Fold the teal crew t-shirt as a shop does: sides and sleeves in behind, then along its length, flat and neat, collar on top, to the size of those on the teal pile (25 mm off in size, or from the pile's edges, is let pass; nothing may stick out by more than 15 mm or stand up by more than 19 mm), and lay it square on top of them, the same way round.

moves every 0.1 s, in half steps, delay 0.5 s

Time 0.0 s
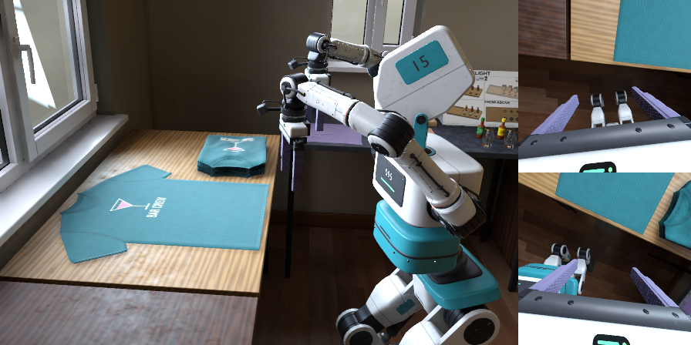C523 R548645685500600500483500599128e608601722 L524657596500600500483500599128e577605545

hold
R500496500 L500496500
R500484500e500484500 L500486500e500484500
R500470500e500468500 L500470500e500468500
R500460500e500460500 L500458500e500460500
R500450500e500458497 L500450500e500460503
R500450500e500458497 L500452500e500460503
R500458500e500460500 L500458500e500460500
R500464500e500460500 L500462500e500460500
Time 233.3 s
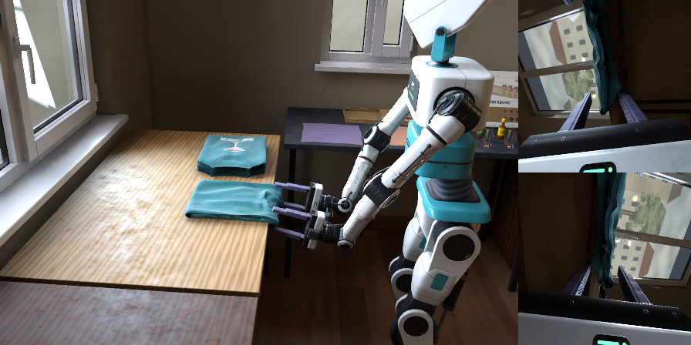C523 R516721708402484507516401499064e617677742 L512721658403477508477597502063e594673615

hold
R514502501 L511502499
R514508501 L513506497
R512510502 L513510497
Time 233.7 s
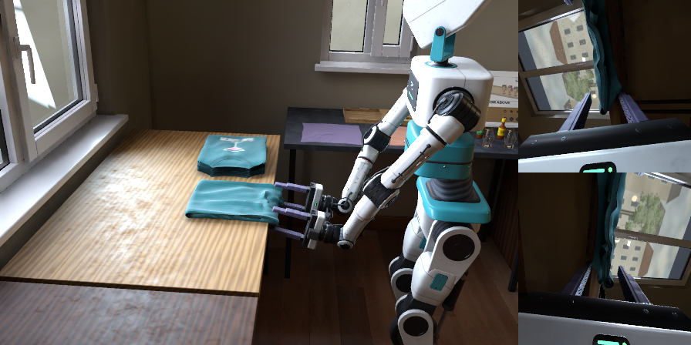C523 R516721708402483507517401499064e617677742 L512721658403477508477597502064e594673615

R510512500 L511512499
R506512502
hold
R502500501 L501500498
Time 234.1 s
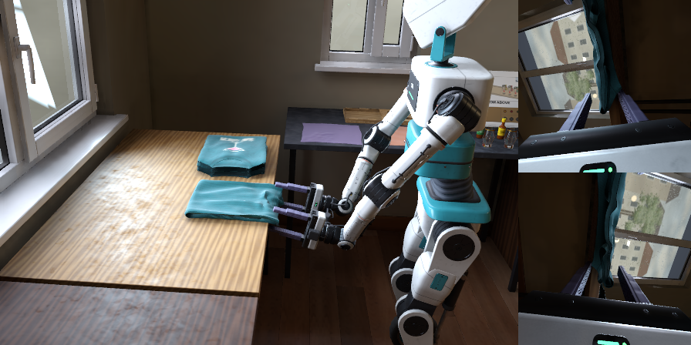C523 R517721708402483507517402499063e617677742 L513721658403476508476597502063e594673615

R502494501500500500495 L501494498500500500495
R500492503 L500492500
R499494502 L499494502
R497496500
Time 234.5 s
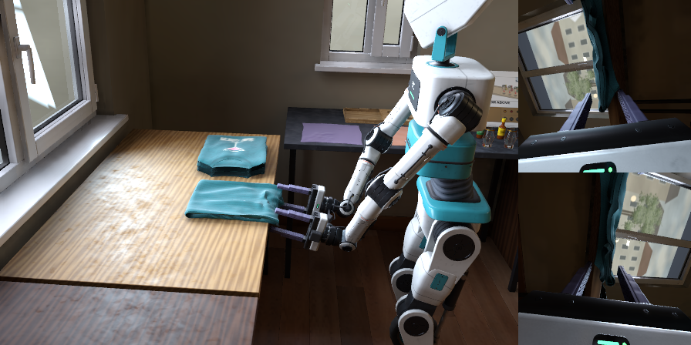C523 R518722708402482507518402499062e618678740 L514722658403476508476597502062e596674616

R497496500500500500495 L497496500
R497496500 L497496500500500500495
R497498500500500500495
R498498499 L497498500500500500495
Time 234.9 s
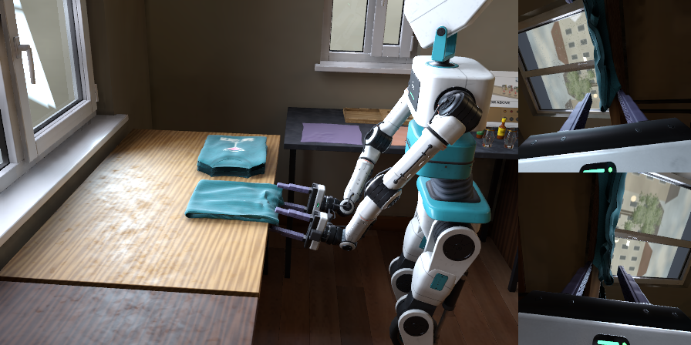C523 R518721708402482507517402499060e618678742 L514721658403476508476597502062e595674615

R498498499500500500495
L497498500500500500495
R497498500500500500495 L497498500
L497498500500500500495
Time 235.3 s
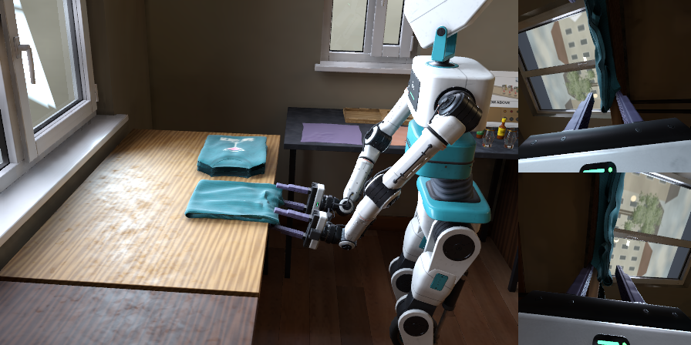C523 R517720708402483507517402499047e618678742 L514720658403476508476597502052e594673614

R500500500500500500495
L497500500500500500495
R500500500500500500495
L500500500500500500495
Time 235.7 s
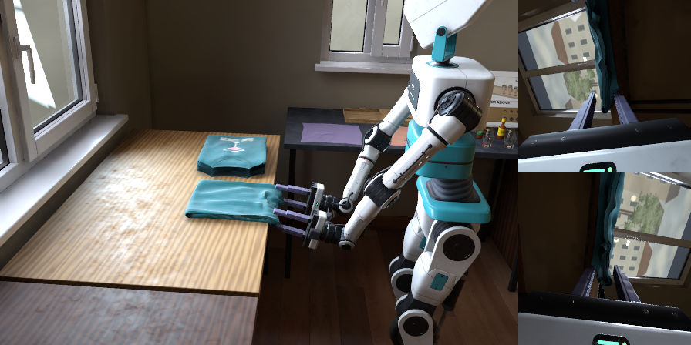C523 R517720708402483507517402499037e618678742 L513720658403476508476597502042e594673614

R500500500500500500495
L500500500500500500495
R500500500500500500497
L500500500500500500497
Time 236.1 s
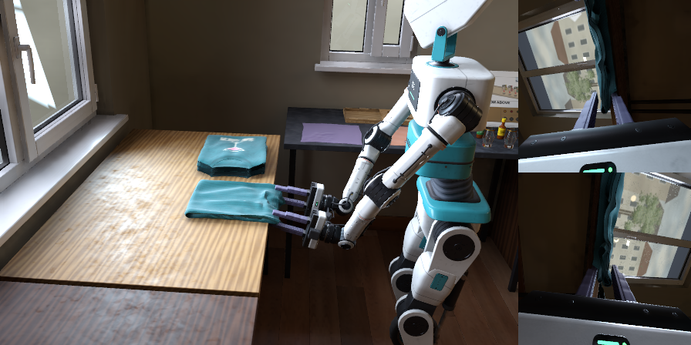C523 R517720708402482507518402499027e617677742 L513720658403476508476597502032e594673614

hold
hold
R500500500500500500495 L500500500500500500495
hold
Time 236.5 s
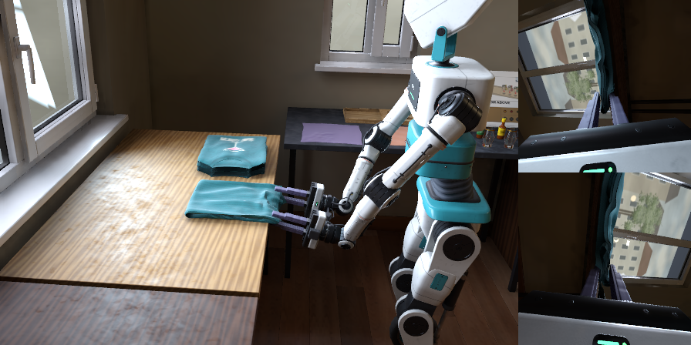C523 R517720708402482507518402499019e617677742 L513720658403476508476597502022e594673614

R498502499500500500496 L499502502500500500496
hold
R500500500500500500497 L500500500500500500497
hold
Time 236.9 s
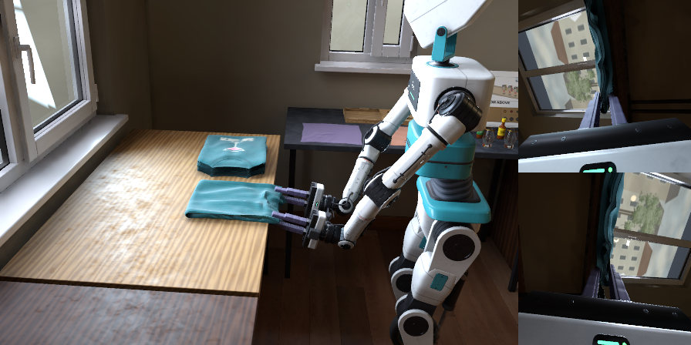C523 R517720708402482507517402499014e617677742 L513720658403476508476597502014e594673614

R499500502500500500497
hold
L500500500500500500497
L500500500500500500505
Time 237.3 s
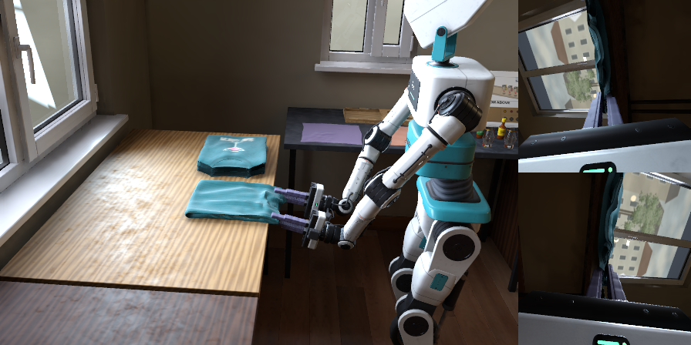C523 R517720708402482507518402499008e617678742 L513720658403476508476597502008e594673615

hold
hold
hold
hold
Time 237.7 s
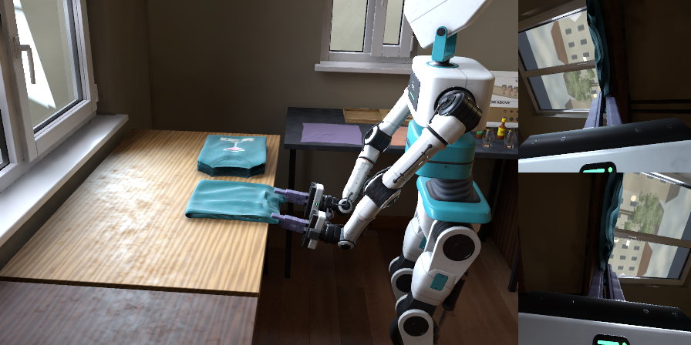C523 R517720708402482507518402499007e617677742 L513720658403476508476597502007e594673615

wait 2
R500496500500500497500 L500496500500500497500
R501494498499500494500 L498492499498500493500
R500492500499500494500 L498490499498500493500
R500490500501500496500 L499492502499500492500e478482482
R500490500499500494500 L499490502499500492500
R500488500499500494500 L498488499499500492500
R499488502501500493500 L498488499500500490500
R497486500499500492500 L497486500499500489500
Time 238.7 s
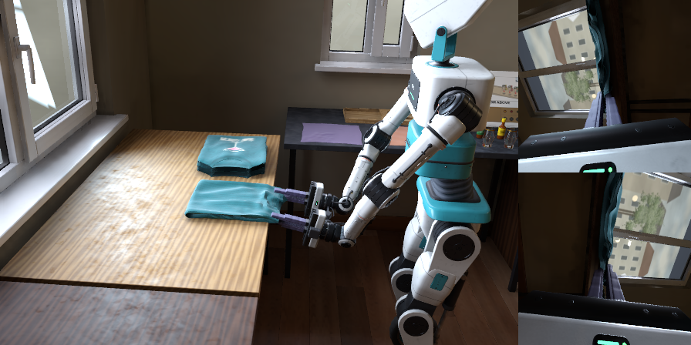C523 R517720708401485507515401499007e617677744 L513719658403479508479598501007e592672612

R499484502499500492500 L499486502499500489500
R498484499499500492500e494488523 L500484500499500489500
R497482500499500492500 L498484499499500489500
R497480500499500489500 L497482500499500486500
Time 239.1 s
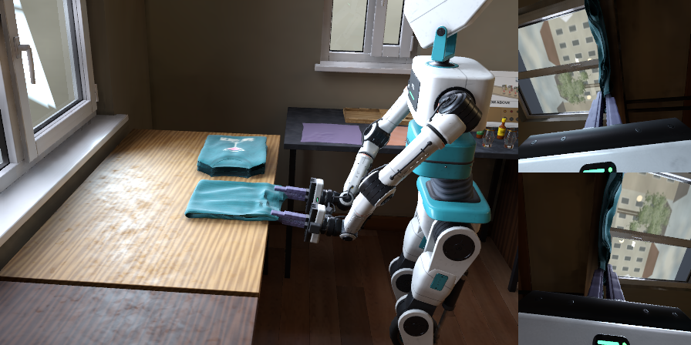C523 R517717708401489508511401499007e618676749 L513717658401486508486599501007e588668607

R497480500500500487500 L497480500499500486500
R496476502500500487500 L496476499500500487500
R494476501499500486500 L492474501499500486500
R492474501497500485500 L490474502497500485500
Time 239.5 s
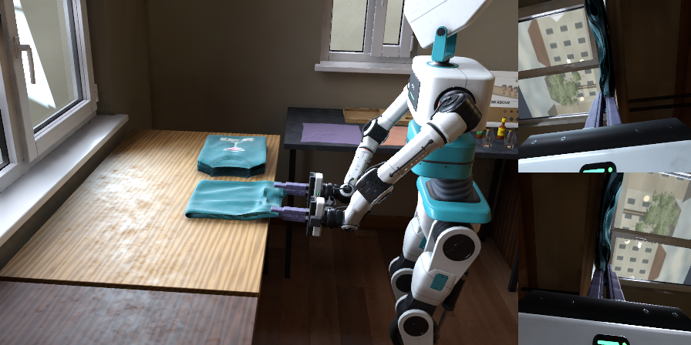C523 R516714708400496508504400500007e617674755 L512714658400495508495600500007e584663601

R489470501498500483500 L489472501498500483500
R486468501498500483500 L489470501500500482500e481458479
R487468500498500483500 L486466501500500482500
R486466501500502482500 L486466501498500480500
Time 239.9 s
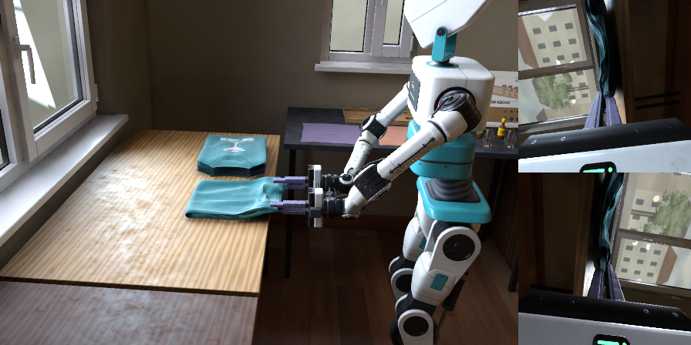C523 R516709708400506508494400500007e617671761 L512709658400505508505600500007e581657595

R486466501498500480500 L486466501498500480500
R485464503498500480500 L484464500498500480500
R486464501498500480500 L486462501498500480500
R487462500498500480500 L487462500500500482500
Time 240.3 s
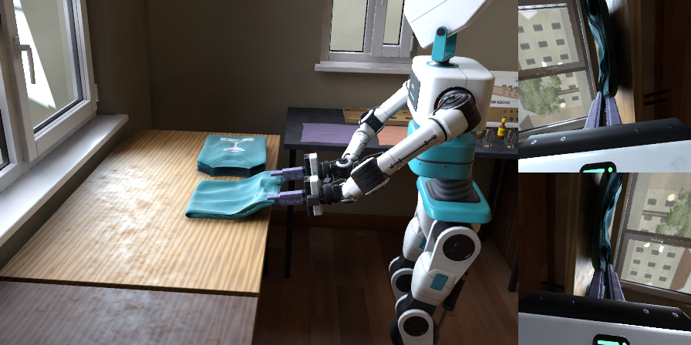C523 R513703708402519507481402501007e615667766 L509703658402518508518598498007e577649590

R489460501498500480500e469462506 L489462501498500483500
R489462501498500480500 L487460500497498482500
R487460503498500480500 L487460503498498480500
R487460500500500482500 L487460503498500480500e490452497
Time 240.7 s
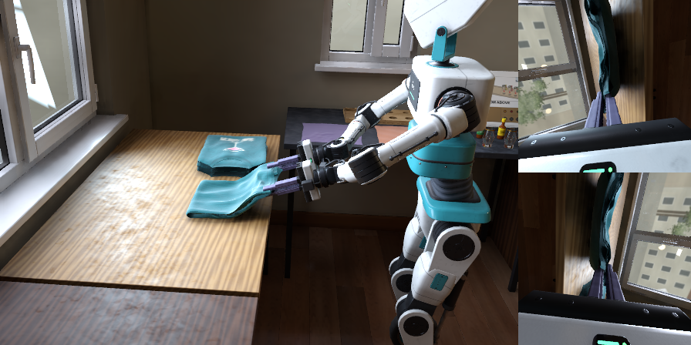C523 R510695709406533507467406502007e610662768 L506695658406533508533594497007e574640586

R487458500500500482500 L487458500500500482500e490450500
R487458503498502480500 L487456500500500482500e494456495
R489456501497502482500 L490456500497500482500
R490456500498500483500 L490456500497500482500
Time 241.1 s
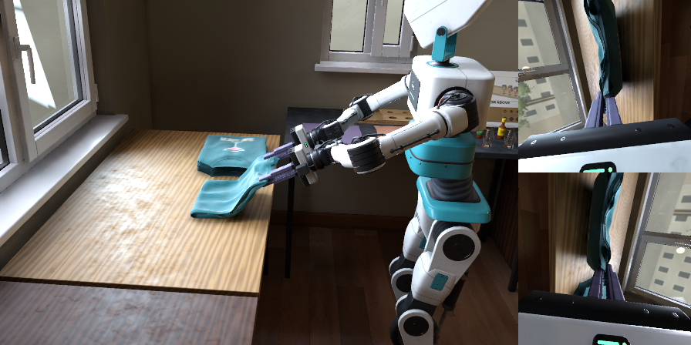C523 R507686709412547507453412504007e604654770 L503686658412546506546589496007e572632583

R492456501498500483500 L492458501498500483500
R492456501498500483500 L493458502498500483500
R494456501498500483500 L493456502498500483500
R496458502498500483500 L494456501500500484500
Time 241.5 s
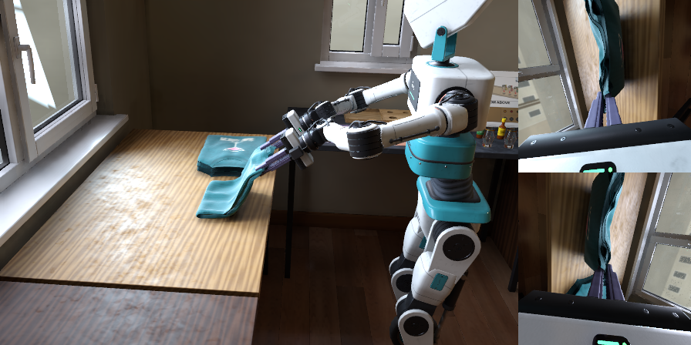C523 R504677709420559507441419504007e598646768 L500677659419559506559581495007e570621583

R497458500500500484500 L497458500499498486500
R497458500499500486500 L497458500499500486500
R497458500499500486500 L497458500499500486500
R497458500500500487500 L500458500499500486500
